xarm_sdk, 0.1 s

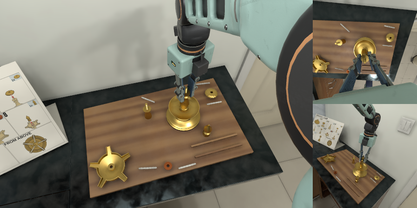R 563 4 151, 0 0 -100, 40 -92 0, 24. Base. Camera 206 119 657, 55 -4 -83, -14 -99 -5
arm.set_servo_cartesian([563.1, 4.2, 151.3, 179.9, -0.3, 23.5])
arm.set_gripper_position(147)
base.move(0.0, 0.0, 0.0)

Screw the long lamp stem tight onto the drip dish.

arm.set_servo_cartesian([564.0, 4.3, 149.3, 180.0, -0.3, 7.5])
arm.set_gripper_position(222)
base.move(0.0, 0.1, 0.0)
